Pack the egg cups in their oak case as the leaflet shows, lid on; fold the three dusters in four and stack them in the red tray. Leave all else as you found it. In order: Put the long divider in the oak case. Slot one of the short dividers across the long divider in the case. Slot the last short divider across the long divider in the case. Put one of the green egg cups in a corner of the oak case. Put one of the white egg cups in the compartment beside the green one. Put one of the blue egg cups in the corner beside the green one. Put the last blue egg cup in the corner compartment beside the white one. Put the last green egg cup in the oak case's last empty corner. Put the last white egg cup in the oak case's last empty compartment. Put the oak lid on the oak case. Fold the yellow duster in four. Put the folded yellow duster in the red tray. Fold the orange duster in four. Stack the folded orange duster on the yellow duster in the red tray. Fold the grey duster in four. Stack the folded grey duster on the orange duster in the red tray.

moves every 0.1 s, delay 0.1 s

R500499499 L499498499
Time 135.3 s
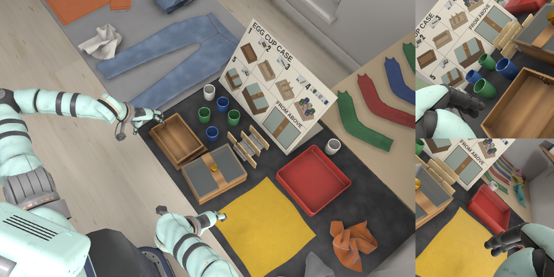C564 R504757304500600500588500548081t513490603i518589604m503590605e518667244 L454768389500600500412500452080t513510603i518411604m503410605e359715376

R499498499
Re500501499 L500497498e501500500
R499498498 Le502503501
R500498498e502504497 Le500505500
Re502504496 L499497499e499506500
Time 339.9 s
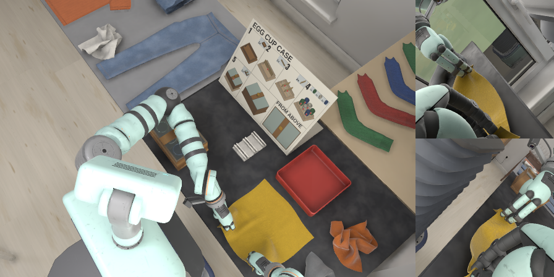C564 R543794281500600500441500581000t515539601i518548605m505544603e538768196 L519795314503600497434504575000t513464602i517451604m504451604e471741398

R513480509e519493511 L513479510501502501500
R515481511e520491513 L514481512501502500500t501490496
R516483512 L516483513500502500500
R517486513 L518486513501502501500i500508497
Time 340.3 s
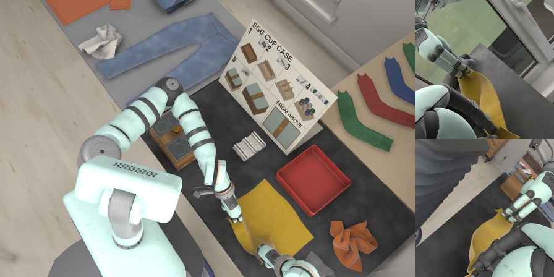C564 R550786285499600500441500581000t515539601i518548605m505544603e547763201 L525787319502600498436502577000t513464602i517451604m504452604e474730399

R519488514500501499500 L519488514
R521490515 L520489516500501500500
R521492515 L521492517500502500500
R521495515e512500521 L521495516501502500500
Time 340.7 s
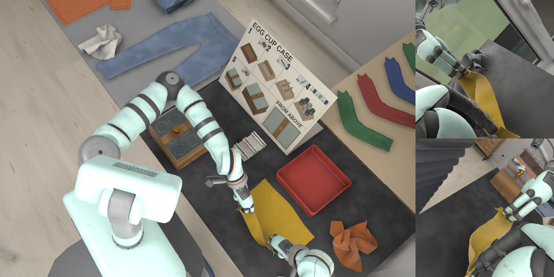C564 R559782292500600500442500581000t515539601i518548605m505544603e554760207 L534782325501600499438501578000t513464602i517451604m504452604e475723400

R522498516e510502522 L521497516501502500500
R522500516e509501522 L522500516501502500500
R521503515e507501521 L521504516
R519506514e506503521 L519507515500501500500
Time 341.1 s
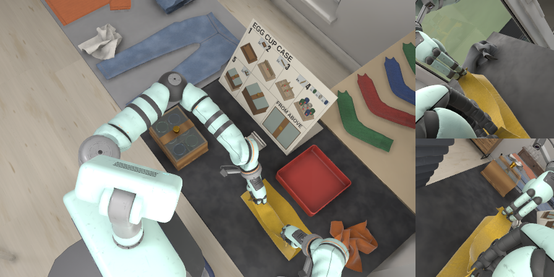C564 R569782299499600500441500581000t515539601i518548605m505544603e559759216 L545782333500600500441500580000t513464602i518451604m504452604e477722398

R519508514e504504520 L519508515
R518510513e503505520 L517510514
R516512512 L516513513501500499500
R513513510 L513513510
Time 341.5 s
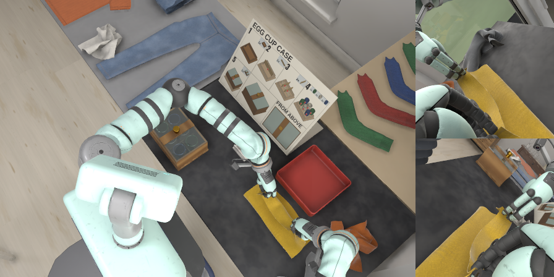C564 R578786305499600500441500581000t515539601i518548605m505544603e561761225 L553787339499600500441500581000t513464602i518451604m504452604e479727396

R510512507 L509511507
R505507504 L505508504
R501502501
hold
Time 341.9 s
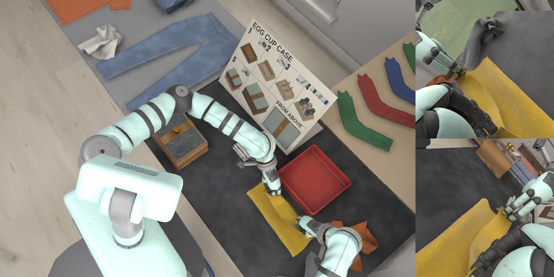C564 R582791308500600500442500581000t515539601i518548605m505544603e561762230 L557792342500600500441500581000t513464602i518451604m504452604e481731393

hold
hold
R496496498498500502500 L496496498498500502500
R493493496496500505500 L493492496496500505500
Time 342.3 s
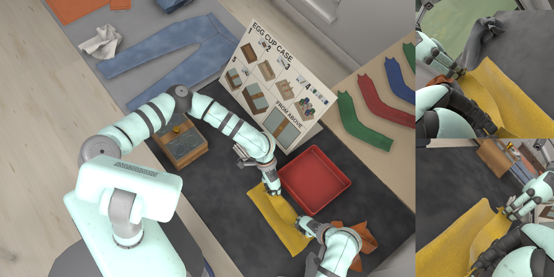C564 R582791308499600500442500581000t515539601i518548605m505544603e561762230 L557792342500600500441500581000t513464602i518451604m504452604e481731393

R491490494494500508500 L491489495494500508500
R489488493493500509500 L489488494493500510500
R488487493493500510500 L488487492493500510500
R488488493493500511500 L488487492492500510500
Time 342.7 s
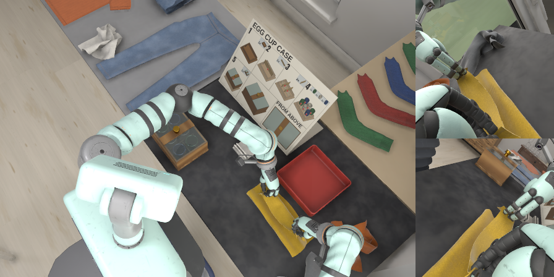C564 R577787305488599490441501581000t515539601i518548605m505544603e564758229 L553788339487599491441500581000t513464602i518451604m504452604e481731393

R487489491492500511500 L487488492492500511500
R486489491492500511500 L486490491492500511500
R485491491493500511500 L485491491492500511500
R484492490493500511500 L484492490493501511500
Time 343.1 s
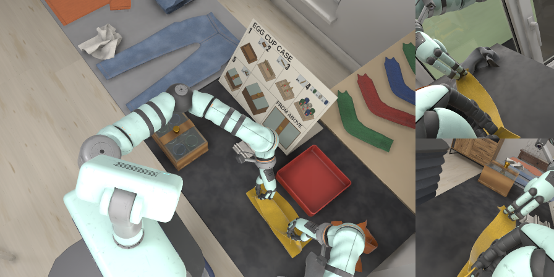C564 R572783300472594479441501581000t515539601i518548605m505544603e567753228 L547783335472594479441500581000t513464602i518451604m504452604e482730393

R484493489493500511500 L483493489493500511500
R483494489493500511500 L483494489492500511500
R482495489492500511500 L482495489492500511500
R483495489492500510500 L482495489493500510500
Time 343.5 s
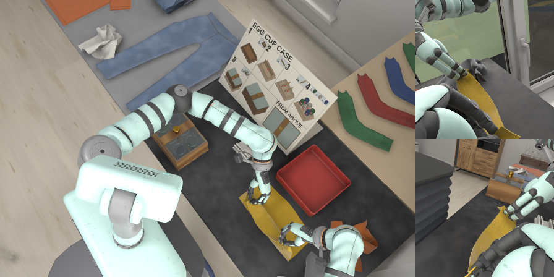C564 R564781295457585469441500581000t515540601i518548605m505544603e568750226 L540780330457585469441500581000t513464602i518451604m504452604e481731393

R486495491494500508500 L486495491494500508500
R490496494496500506500 L490497494496500506500e499510498
R495498497 L494498497
L497498499499500501500
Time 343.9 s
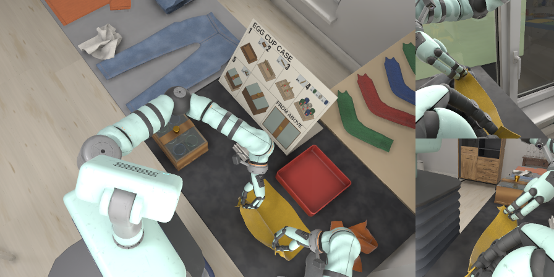C564 R559779291449577462442501581000t515540601i517548605m505544603e568748224 L534779326448577463441500581000t513464602i518451604m504452604e480734394

L499498500
R498498500500500501500
hold
hold
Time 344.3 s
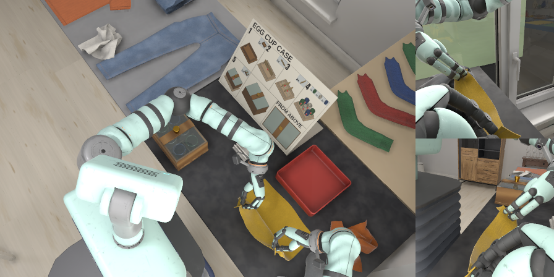C564 R559779291448577462442500581000t515540601i517548605m505544603e568748224 L534779326448576462441500581000t513464602i518451604m504452604e480735394

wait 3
R502502502 L501502502
R506506504 L505506505e502511493
R509510507e500507515 L509510508e503517490
R511512509499500500500e500508518 L511512509499500500500e505518487
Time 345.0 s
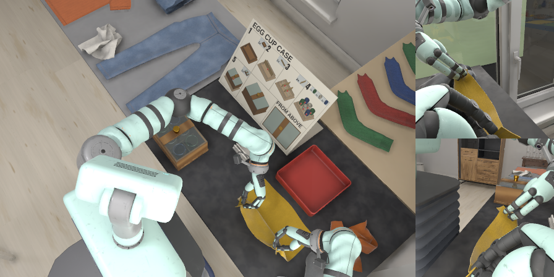C564 R560781292448576462442500581000t515540601i517548605m505544603e568748225 L535781327448576462441500581000t513464602i518451604m504452604e480737392

R512513509 L511513510e506517486
R512512509500500500500 L511513510500500500500e508512486
R512512509500500500500 L511513509e509511484
R512513509 L511513509500500500500e510512482
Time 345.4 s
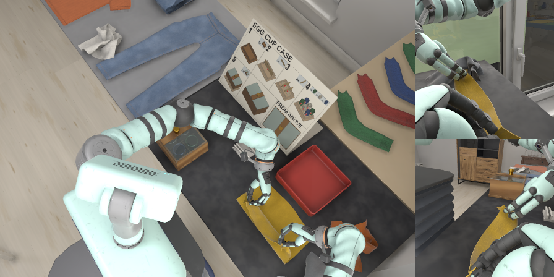C564 R566787296447575462442500581000t515540601i517548605m505544603e568751233 L541787331447575461441501581000t513464602i518451604m504452604e482744387

R512513509499500500500 L511513510e511511480
R513513509 L511513510500500500500e513509478
R513512509 L511513509e515507476
R512512509500500500500 L511512509e517503473
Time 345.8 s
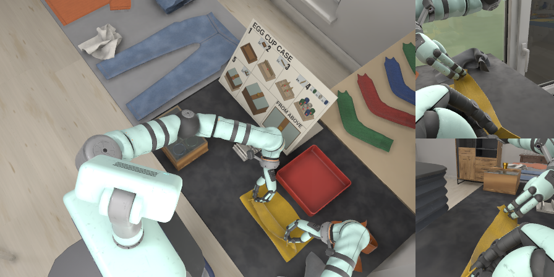C564 R572793300446575461441500581000t515540601i517549605m505544603e568752243 L547793336446575461441501581000t513464602i518451604m504452604e487748379

R509509507 L508509507501500500500e517498476
R505505504 L504506504e514495482
R502502502 L501502502e509497489
Le505498495
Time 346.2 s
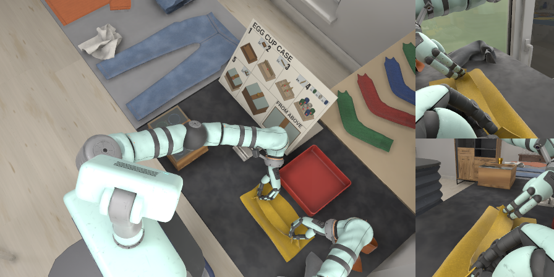C564 R577798304445574461442500581000t515540601i517549605m505544603e567752251 L551798339446574461442500581000t513464602i518451604m504452604e492748370

hold
L498497500500500500500
hold
hold
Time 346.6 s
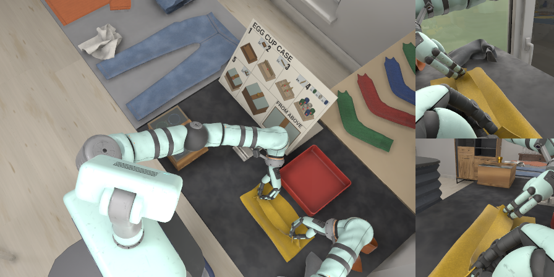C564 R577798304446574461441500581000t515540601i517549605m505544603e567752252 L551798339446574461442500581000t513464602i518451604m504452604e493748369

hold
hold
R497497500 L497498499
L496497499
hold
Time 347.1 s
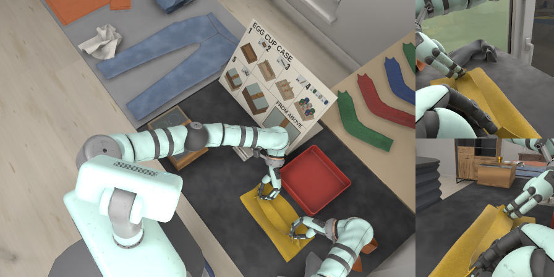C564 R577798304446574461441500581000t515540601i517549605m505544603e567752252 L551798339446574461442500581000t513464602i518451604m504452604e493748369

hold
hold
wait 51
R499498499 L497498501
R499498498t502520488i499480490m499494497 Lt501493498i500506498m500502500
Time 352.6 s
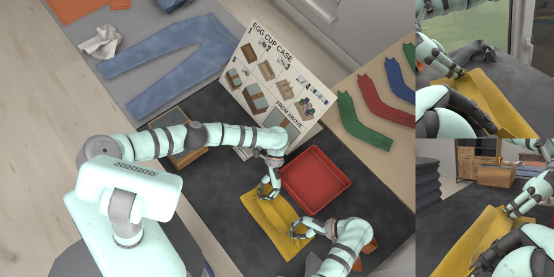C564 R577798304446574461441500581000t515540601i517549605m505544603e567752252 L551798339446574461442500581000t513464602i518451604m504452604e492748370

R500498498t499504497i500492496m499502500 L497498502t500502500i500500499m500498500
R501498499t498492502i500499499m499505501 L498498503t500509502i500497501m500496501
R503498500501500498500t498483503i500507500m500512502 L499498504501500498500t499515502i500491501m500491501
R504498500502500497500t497486503i500503500m500508502 L499498505502500497500t499510502i500495501m500496501
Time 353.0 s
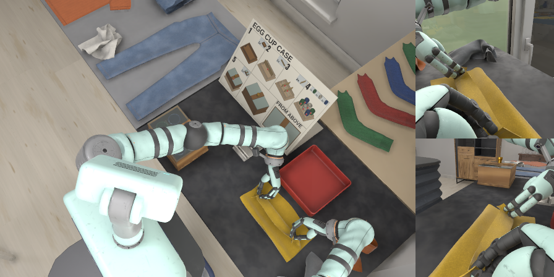C564 R578798303446575461441500581000t514536602i518549605m504547604e567751252 L551798340446575461442500581006t513468603i518450605m503449605e492748371

R505497500503500495500t499486502i500508501m500509501 L500497506503500495500t500510500i500493500m500493500
R506496501504500493500t500496500i500503500m500502500 L502496507505500493500t500503500i500499500m500499500
R508495503506500491500t500493500i500507500m500506500 L504495507506500491500t500507500i500494500m500494500
R509495504507500490500t500493500i500508500m500508500 L505495508506500491500t500507500i500493500m500494500
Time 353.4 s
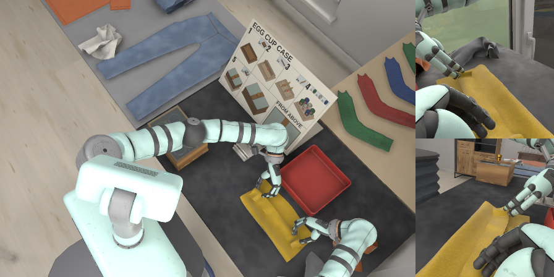C564 R581798304451580465441500581021t513522604i518555605m504556605e568751251 L552798343451580465442500581023t513478604i518443605m503443605e491748374

R508493505507500490500 L507493507507500490500i500494500
R508491506507500489500 L508491507508500489500
R507488506508500488500 L507487506508500488500
R506484505509501487500 L505483505508500487500
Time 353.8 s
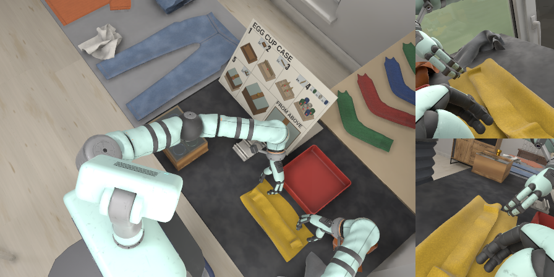C564 R586795307467591475441501581035t512516604i518563605m504564605e568751246 L557795347466591476442500581035t513485604i518437605m503437605e487746380

R503480503510500487500 L503480504509500487500
R501476501510500487500 L501477502509500487500
R498476499509500488500 L498476500509500487500
R496477498509500488500 L496477498508500487500e488491517
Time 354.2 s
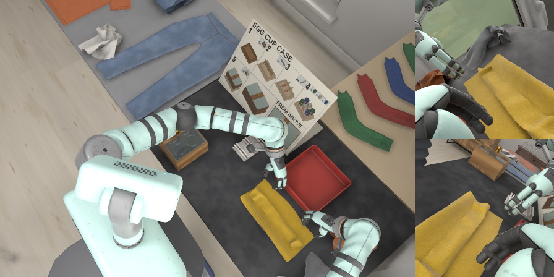C564 R589788309484598488442500581036t512515604i518563605m504564605e568751239 L559788349483598488442500581036t513485604i518437605m503437605e483744386

R496481498507500490500 L495482498507500489500
R496487498505500493500 L496487498505500492500
R497494499503500496500 L497493499502500496500
hold
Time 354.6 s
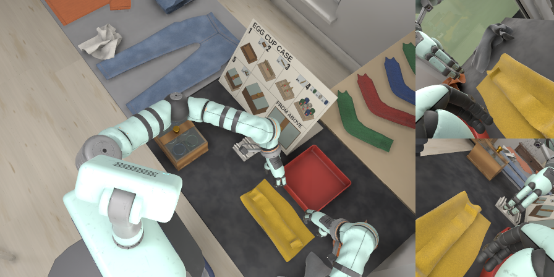C564 R588781308499600499442500581036t512515604i518563605m504564605e567752231 L558781348499600499442500581036t513485604i518437605m503437605e478741392

L499499500500500500500
hold
Rt500499500i500501500m500501500 L498499499t500501500i500499500m500499500
R495501499 L497501495
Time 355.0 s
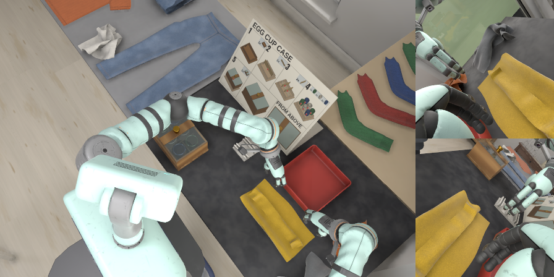C564 R588781308500600500442500581036t512515604i518563605m504564605e567752230 L558780348500600500442500581036t513485604i518437605m503437605e478741393

R491505498t500497500i500503500m500502500 L496505491t500503500i500497500m500497500
R487509498501500500500m500502500 L495509487
R485511497t500497500m500502500 L494511484499500499500
R483512497501499501500t500497500i500503500m500503500 L494511483t500503500i500497500m500497500
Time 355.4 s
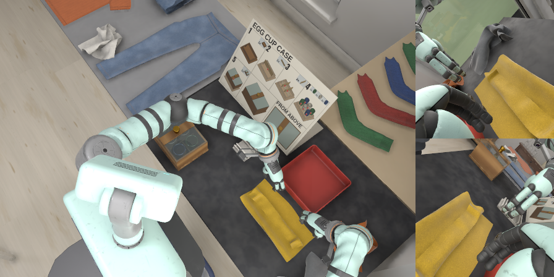C564 R585783308500600500442500581040t512513604i518566605m504566605e566754228 L557783345500600500442500581040t512487604i518434605m503434605e478743392

R483512497 L494512482
R483513497501500501500t500496500i500504500m500503500 L494512482t500503500i500497500m500497500
R484513497t501498500i500502500 L494512482499500499500
R486514498t501497500i500503500m500503500 L494514484t500503500i500497500m500497500
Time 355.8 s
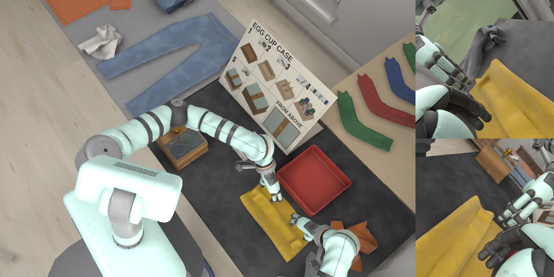C564 R577790306499600502442498581047t512510604i518569605m504569605e561760224 L555790336501600499442501581046t512490604i518431605m503431605e478748389

R489515499 L495516488
R493516499t500498500e490513502 L496517493
R496517499 L498517497
R498514500 L498515499
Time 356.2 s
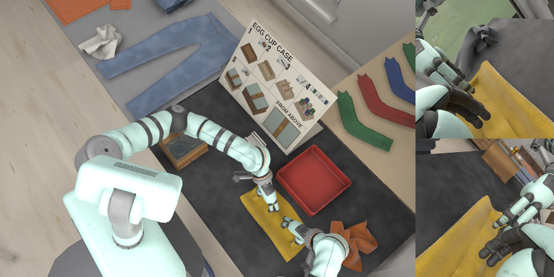C564 R574797305498600502442498581051t513508604i518571605m504571605e558764223 L554797331501600498442502581051t512492604i518429605m503429605e477752387

R499509501 L499510500
R502503502 L502504502
R505500504 L505500504
R507498505 L506499505
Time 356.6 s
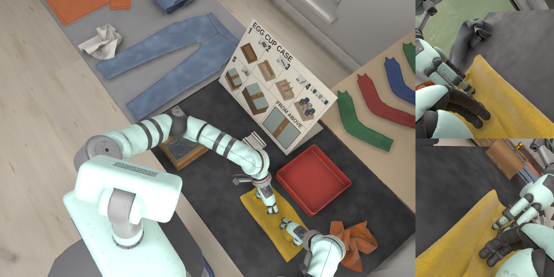C564 R574802306498600502442498581052t513507604i518571605m504572605e556767224 L554802332501600498442502581051t512492604i518429605m503429605e477755385

R507498505 L506499506
R506498505 L506498506
R506498506 L506497505
R506498505 L506498505
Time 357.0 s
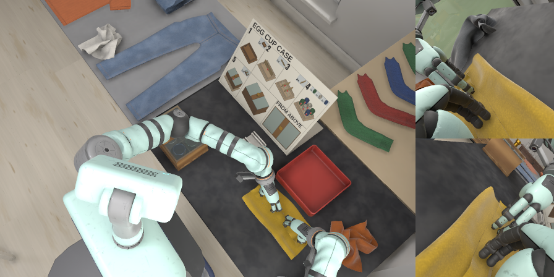C564 R577802308498600502442497581052t513507604i518571605m504572605e557766228 L557802334501600498442502581051t512492604i518429605m503429605e478754384

R506498505 L506498505
R506498505 L506498505
R506499505 L506499505
R506498505501500500500 L506499505
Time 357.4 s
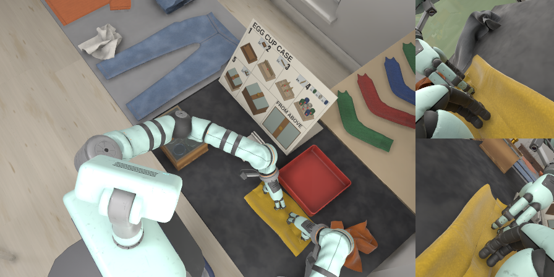C564 R581802310498600502442498581052t513507604i518571605m504572605e559765231 L561802336501600498442502581051t512492604i518429605m503429605e480753383

R506498505 L506498505
R506498505 L506498505
R506498505 L506498505
R506498505 L506498505
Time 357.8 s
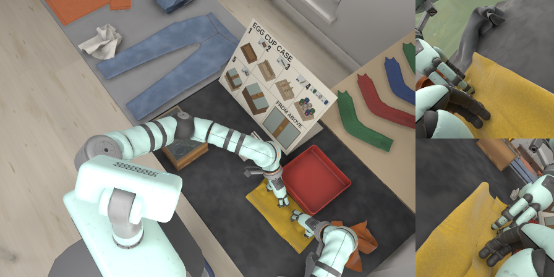C564 R584802313498600503441497581052t513507604i518571605m504572605e560764235 L564802339501600498442502581051t512492604i518429605m503429605e483752380

R506498505 L506498505
R506498506 L506498505
R506497505 L506497505
R505493504 L505492504
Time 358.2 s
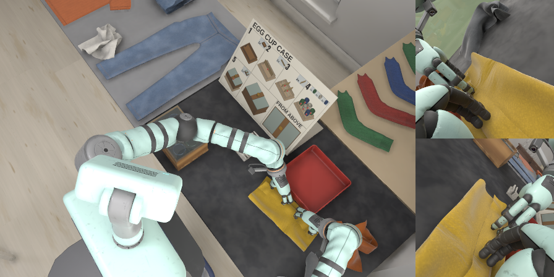C564 R587802315498600503441497581052t513507604i518571605m504572605e561763238 L567802341501600498442502581051t512492604i518429605m503429605e485752379

R503486503 L503486502
R500479500 L500480501
R498474499 L497474500
R496470499 L495470498
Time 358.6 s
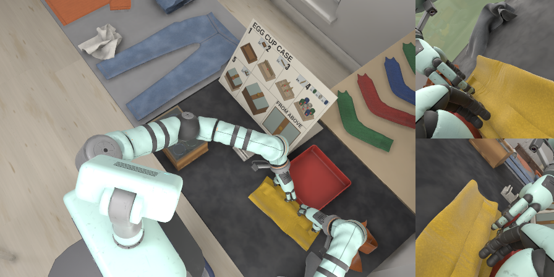C564 R589797316498600503442497581052t513507604i518571605m504572605e563760239 L569797342501600498442502581051t512492604i518429605m503429605e486749379

R494470497 L494471497
R495476497 L495476498
R496484498 L496484498
R498491499 L498491500
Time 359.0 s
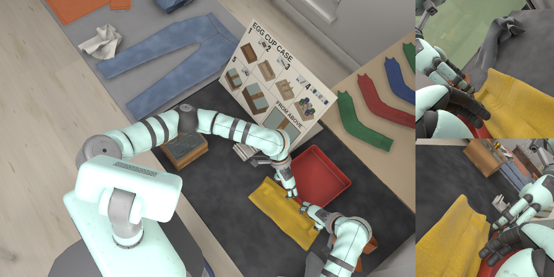C564 R587785315499600503442497581052t513507604i518571605m504572605e566755236 L568785341502600499442502581051t512492604i518429605m503429605e486744383

L499496500
hold
R498499500
hold
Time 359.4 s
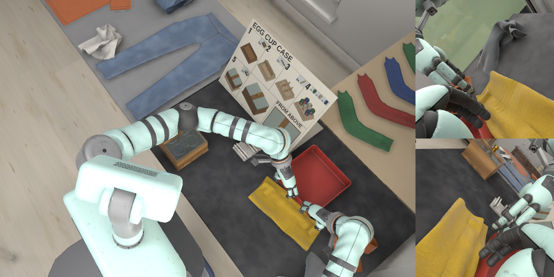C564 R587783315498600503442497581052t513507604i518571605m504572605e566754236 L568784341501600498442502581051t512492604i518429605m503429605e486743384

hold
hold
L499499500
hold
L499498500
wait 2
R500501499499499500500t500503500i500499500m500499500 L496501501500499500500
R502504497499498499500t500507500i500496500m500498500 L493504503500498500500t501499500i500501500m500501500
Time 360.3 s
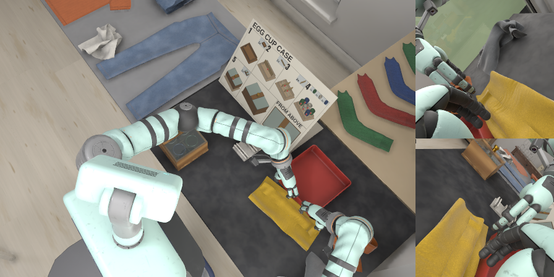C564 R587784315498600502441497581052t513507604i518571605m504572605e566754236 L568784341501600498442502581051t512492604i518429605m503429605e486743384

R504507496499498499500t500505500i500495500m500495500 L489507505500496500500
R505509495499498499500t500502500i500498500m500499500 L487509506500495500500m501500500
R505510495499497499500t500507500i500495500m500497500 L487510507500495501500t500499500i500501500m500501500
R505510495499497499500t500504500m500496500 L487510507501495501500t500498500i500502500m500502500
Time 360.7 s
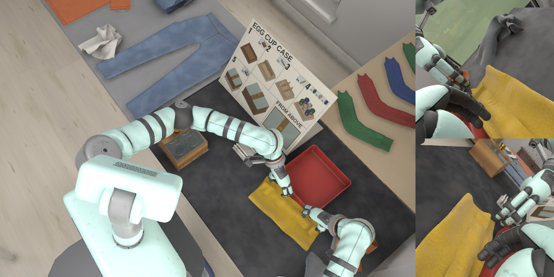C564 R590788313499600501439499579043t513512605i518568605m504569605e566755237 L563788343501600499437502577050t513492604i518429605m504429605e482745387

R504510495499497499500t500504500i500495500m500495500 L488510506501495501500t500495500i500503500
R503511496499497499500t500503500i500495500m500495500 L488511506500495501500t500499500i500501500
R502512497m500495500e496508507 L490512504500497500500
R500512499t500503500m500499500 L493513503500498500500
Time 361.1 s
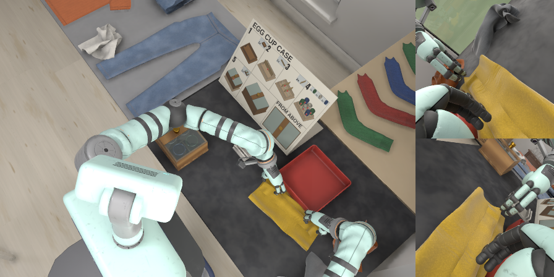C564 R592793311500600500435500576033t513517605i518561605m504563605e566756238 L558793346500600500431500572045t513489604i518432605m503431605e476748390

R499513499t500501500m500498500 L496514502
R499512500 L498514501
R499509500 L498511500
R499506500 L499507500
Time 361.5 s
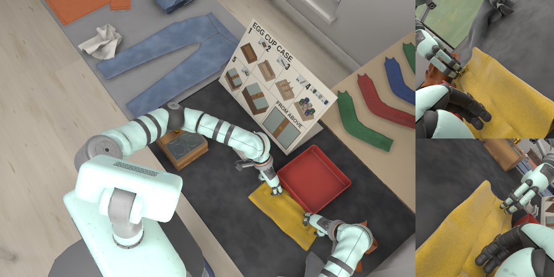C564 R592800311500600500435500576029t513519605i518560605m504561605e564759239 L557800346500600499430500572046t513490604i518431605m503431605e474752390

L499503500
hold
hold
L499498499t500498500i500502500m500502500
L500498498t500496500m500501500
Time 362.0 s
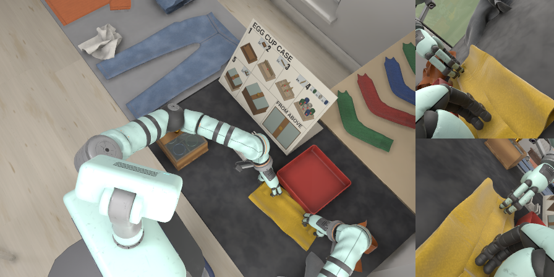C564 R592801311500600500435500576029t513519605i518560605m504560605e563760240 L557802347500600499430500572046t513490604i518431605m503431605e474753389

L500499498t500498500i500502500m500502500
L500499498t500498500m500501500
L500498498t500493500i500505500m500503500
Rt500502500i500498500m500498500 L501498499t501487498i500509499m500505499
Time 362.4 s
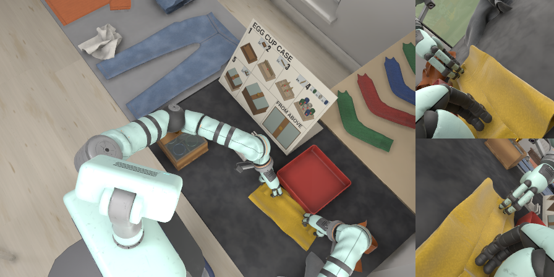C564 R592801311500600500435500576029t513519605i518560605m504560605e563760240 L558802346500600499430500572040t513486604i518434605m504433605e475753388

Rt500504499i500497499m500499500 L500498499t501484497i500511498m500506499
Rt500502500i500498500m500498500 L500498498t500489498i500508499m500506499
R498499500t500502500i500498500m500499500 Lt499504502i500499501m500501501
Rt500506499i500496500m500498500 L500499499t499505502i500500501m500503501
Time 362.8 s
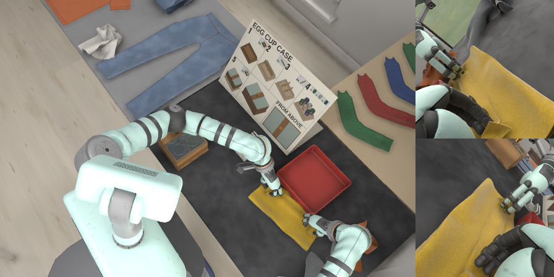C564 R592801311500600500435500576024t513521604i518558605m504559605e563760240 L559802345500600499430500572018t514472602i518444604m504439604e475753388

Rt500503500i500497500m500496500 L501499498i500500501m500504501
Rt500504499m500498499 Lt500498500i500504500m500505500
Rt499499500i500499500m500499500 L500498498m500505500
Rt499502500i500496500m500496500 L500498498t500494499i500503499m500501499
